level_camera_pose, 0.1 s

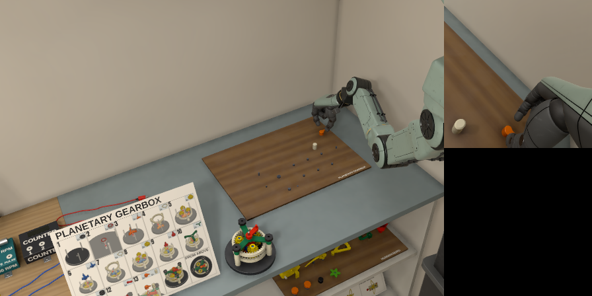R 306 1216 1576, -3 100 4, -63 -5 78, 14, tips 19 33 148, 21 79 150, 8 53 89, -13 48 80. Base. Camera 1271, -5 64 77, 100 8 0
R576804644497600504437495578014t500500500i500500500m500500500r500500500 B500500500

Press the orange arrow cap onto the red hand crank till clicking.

Ri500501500r500500501
